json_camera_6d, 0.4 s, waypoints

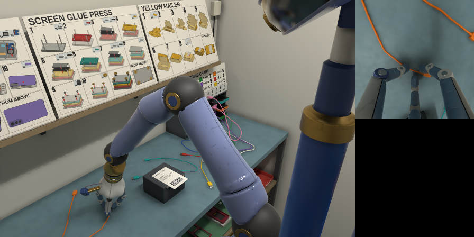R -241 310 1024, -21 82 54, -4 -56 83, 22, tips 0 -21 147, 16 9 146, -15 9 147. Base. Camera 759, 0 -89 -45
{"arm": {"position": [-0.241, 0.310, 1.024], "rotation": [-0.976, -0.158, -0.149, -0.037, -0.556, 0.830], "gripper": 0.022, "thumb": [0.000, -0.021, 0.147], "index": [0.016, 0.009, 0.146], "middle": [-0.015, 0.009, 0.147]}, "base": [0.000, 0.000, 0.000]}

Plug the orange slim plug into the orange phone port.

{"arm": {"position": [-0.271, 0.270, 1.042], "rotation": [-0.946, -0.113, 0.305, 0.324, -0.410, 0.853], "gripper": 0.021, "thumb": [0.000, -0.018, 0.147], "index": [0.015, 0.009, 0.146], "middle": [-0.015, 0.009, 0.146]}, "base": [0.000, 0.000, 0.000]}
